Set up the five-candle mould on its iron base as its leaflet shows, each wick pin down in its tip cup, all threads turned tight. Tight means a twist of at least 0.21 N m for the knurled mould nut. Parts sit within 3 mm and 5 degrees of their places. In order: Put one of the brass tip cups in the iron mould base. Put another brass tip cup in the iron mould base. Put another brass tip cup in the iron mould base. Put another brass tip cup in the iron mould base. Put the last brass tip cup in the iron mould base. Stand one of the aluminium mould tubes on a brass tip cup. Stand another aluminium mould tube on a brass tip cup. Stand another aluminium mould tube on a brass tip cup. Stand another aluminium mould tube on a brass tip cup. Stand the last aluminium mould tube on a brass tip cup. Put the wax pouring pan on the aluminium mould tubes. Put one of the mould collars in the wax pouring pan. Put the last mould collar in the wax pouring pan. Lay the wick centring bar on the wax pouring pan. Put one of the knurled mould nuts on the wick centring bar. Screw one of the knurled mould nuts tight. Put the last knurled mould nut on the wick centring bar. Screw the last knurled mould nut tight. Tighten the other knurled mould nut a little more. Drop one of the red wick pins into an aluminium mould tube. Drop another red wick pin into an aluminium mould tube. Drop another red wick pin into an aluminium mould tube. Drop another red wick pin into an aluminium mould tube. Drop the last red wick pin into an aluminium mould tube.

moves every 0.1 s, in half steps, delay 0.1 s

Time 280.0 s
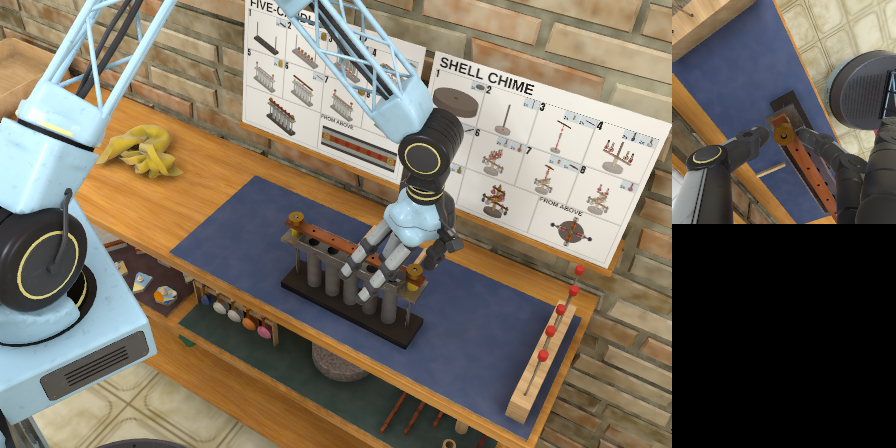C545 R538724448501600500414500448038t500468676i530623659m500530678r470625657e452578472

R498498498500404500500
R498498498498402500500
R498500500498406498500
R498502500500426498500
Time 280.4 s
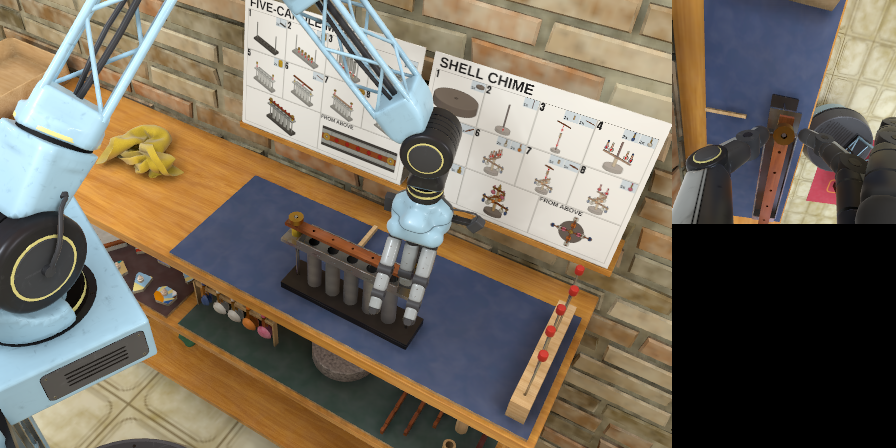C545 R538724448501600500468500405038t500468676i530623659m500530678r470625657e455572462

R498502498500452500500
R498502498500478500500
hold
hold
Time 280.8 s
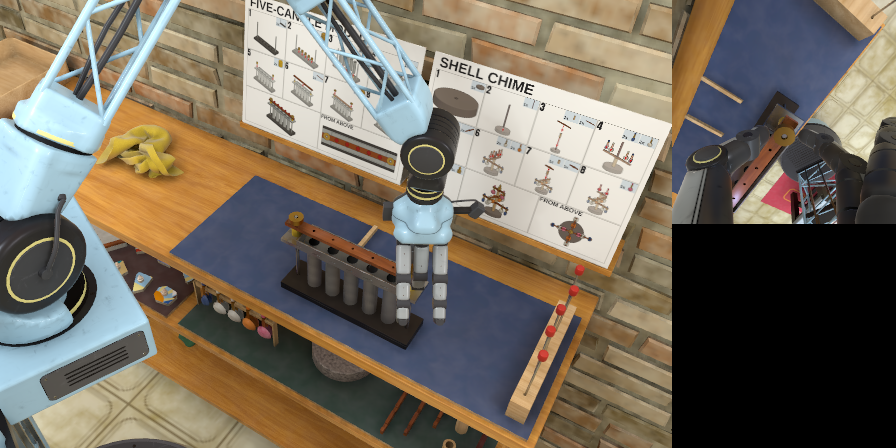C545 R538724448501600500498500400038t500468676i530623659m500530678r470625657e457569457

hold
Rt500502500i500502498m500498500
Rt500505500m500494500
Rt500509500m500491500
Rt500511500m500489500
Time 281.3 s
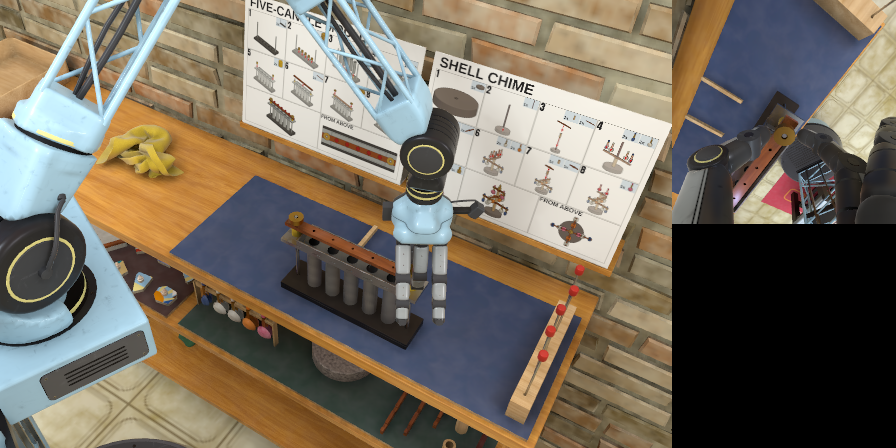C545 R538724448501600500498500400033t500471676i530622659m500527678r470625657e457569457

Rt500502500i500502498m500496499r500499501
R498500500t500503499i500499500m500492497r500496504
Rt500507497i500496503m500485494r500493506
Rt500510496i500493505m500483493r500493506
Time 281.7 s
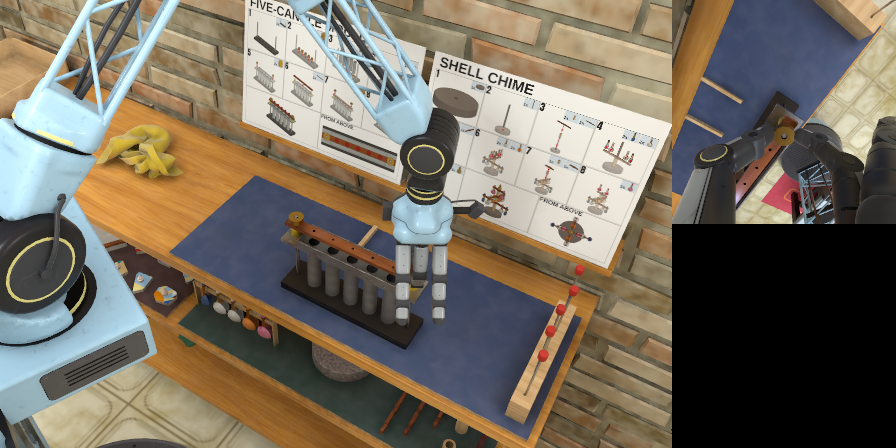C545 R538724448501600500498500400025t500475676i530621660m500523678r470624658e457569457

R498500500500504500500t500511496i500494505m500481493r500492506
R498500500500524500500i500496503r500492506
R498500500502550500500i500498501m500482494r500492506
R498500500502576500500i500498501r500492505
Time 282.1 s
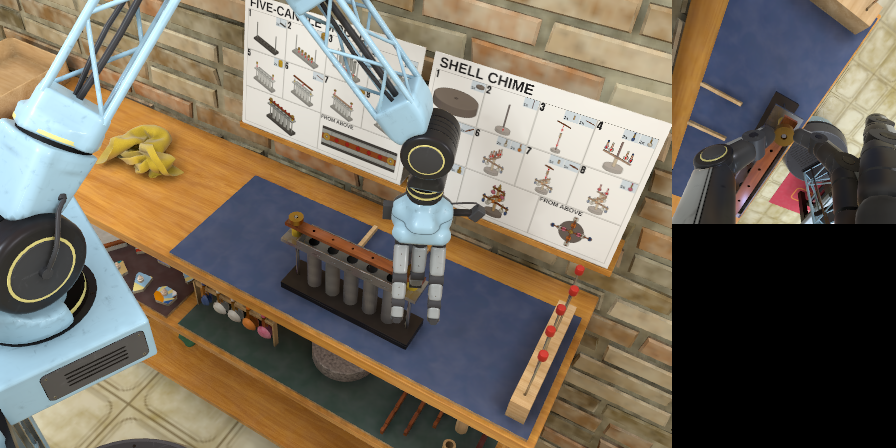C545 R538725448501600500491500400022t500476675i530611668m500522678r470615665e457570458

R498500500502592500500i500498501r500492505
R498500500500598500500i500495503r500493504
R498500500502600500500i500494503r500492504
R498502500502598500500
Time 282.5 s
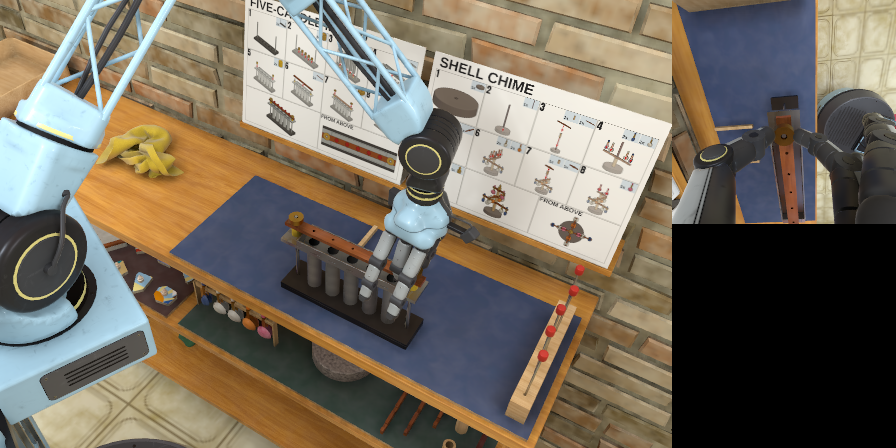C545 R538724448501600500429501430022t500476675i530607671m500522678r470605672e454574466

R498502498502596500500i500495502r500494503
R498502498500596500500i500495503r500494503
R498502498500596500500i500494503
R498502498502594500500
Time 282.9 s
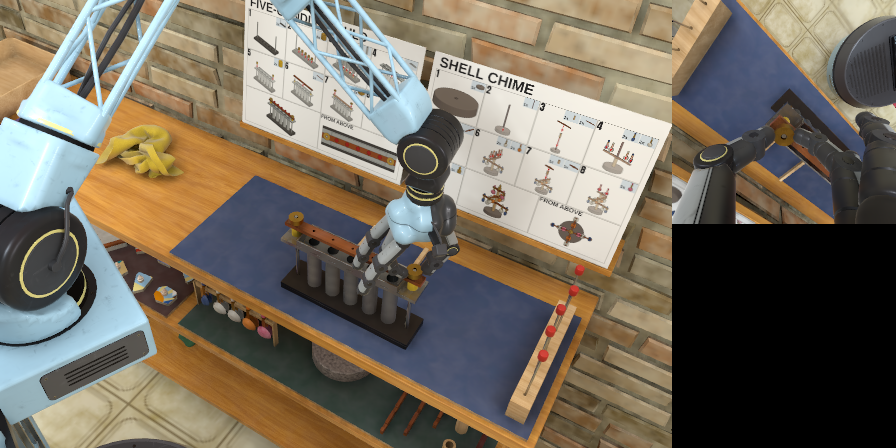C545 R538724448501600500400501492022t500476675i530600674m500522678r470597675e451581476

R498502498502592500500
R498502498502592500500
R498502498500592500500i500498501
R496502498502592500500
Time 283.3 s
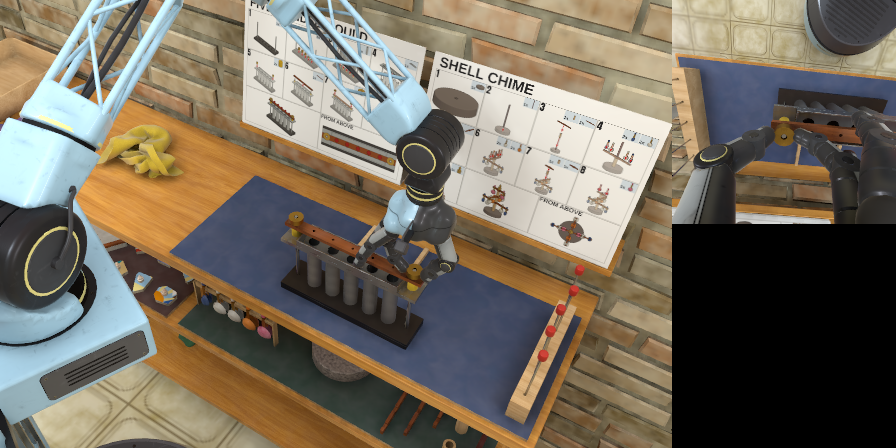C545 R538724448501600500417501556022t500476675i530596676m500522678r470595676e448589483

R498502498502590500500
R498502498502590502500
R498502498500590502500
R498502498500590500500
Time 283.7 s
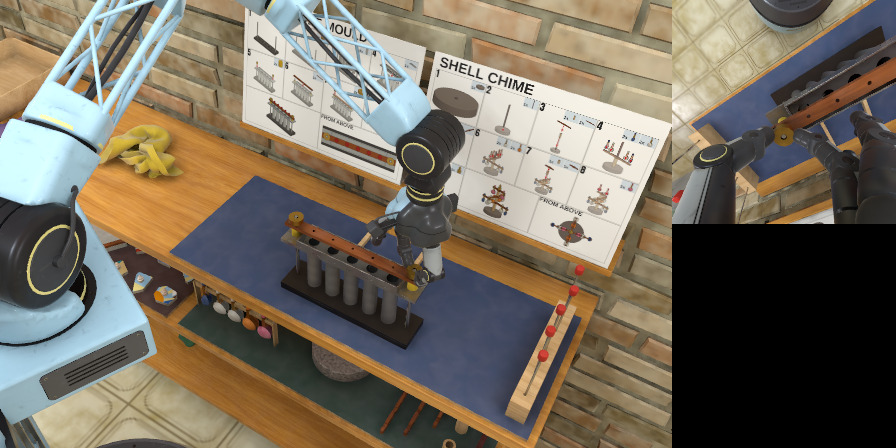C545 R538724448501600501468500595022t500476675i530595677m500521678r470595676e446596489

R496502498500590500500
R498504496502588500500
R498504496502588500500e507554524
R496502496502588500500
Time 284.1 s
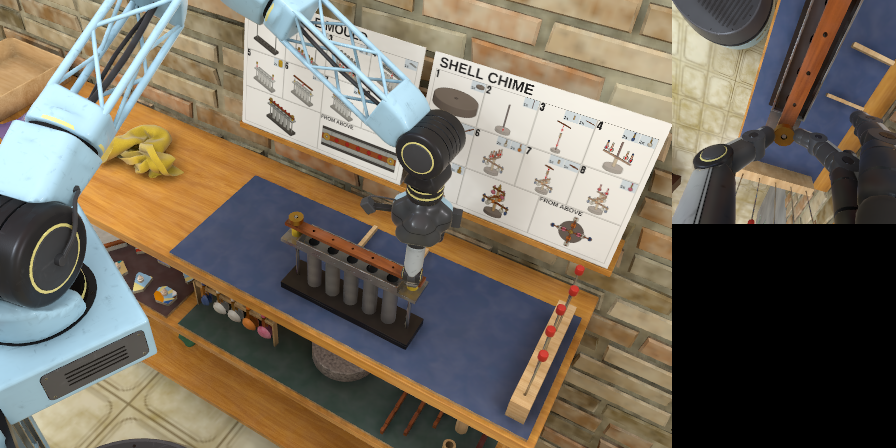C545 R538724448501600500531499595022t500476675i530595677m500522678r470595676e444603494

R498502498500588500500
R498504496500586502500
R498504496502586500500
R498504496502588500500
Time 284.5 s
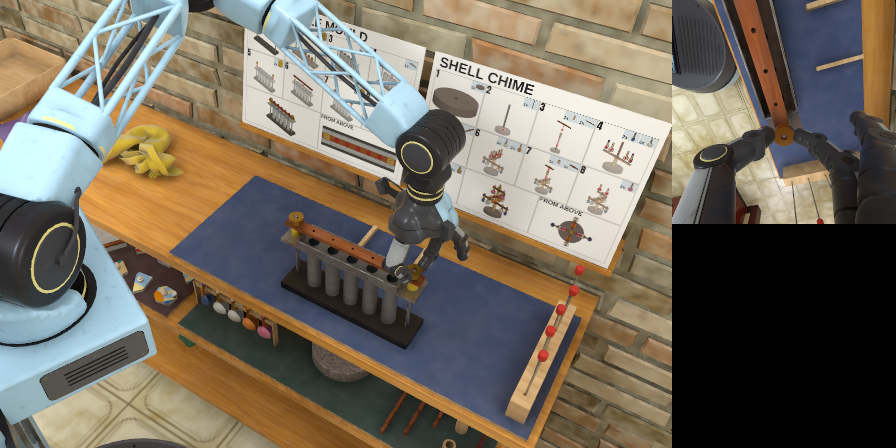C545 R538724448501600500581499558022t500476675i530595677m500522678r470595676e443610498

R496502496502584500500
R498504496500556502500e511538511
R498504496500524500500
R496502496500504500500
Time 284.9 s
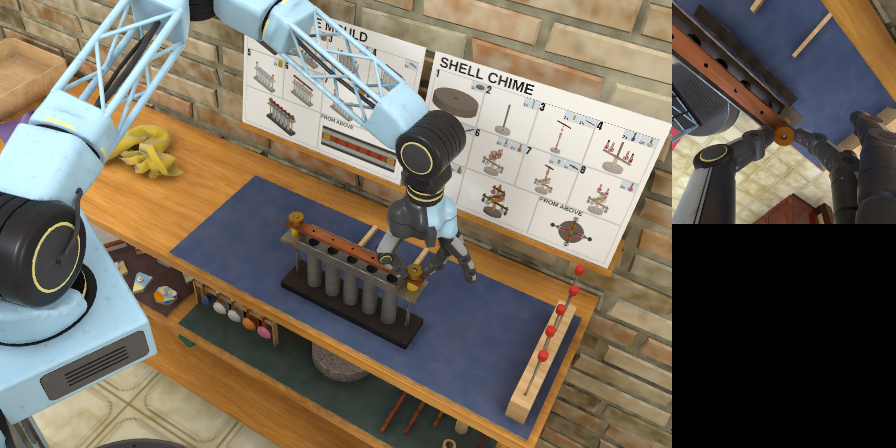C545 R538724448501600500599499515022t500476675i530595677m500522678r470595676e442614501

R496502496
Rt500508498m500486495
R498502496500494500500t500503499m500494498
R498502496500486500500t500499500m500500501
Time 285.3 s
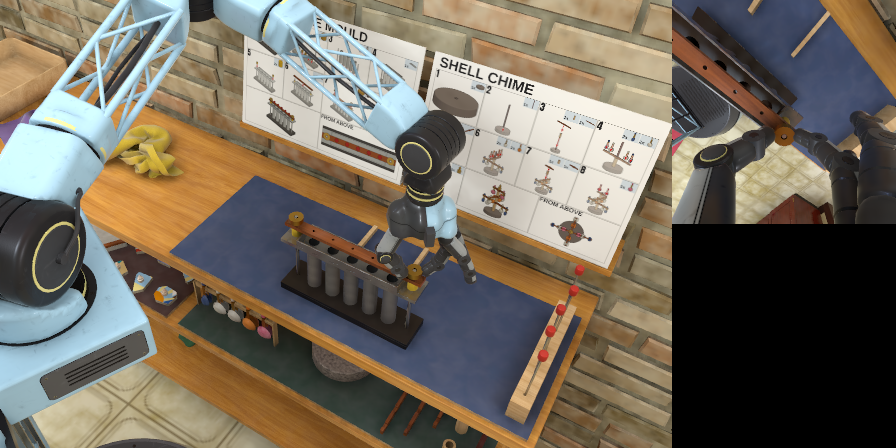C545 R538724448501600500599499513022t500476675i530595677m500522678r470595676e442615501

R498500496500476500500m500501500
R496500498498464500500t500499500
R498500498498442500500t500499500m500501499
R498500500500422500500t500497500m500502500
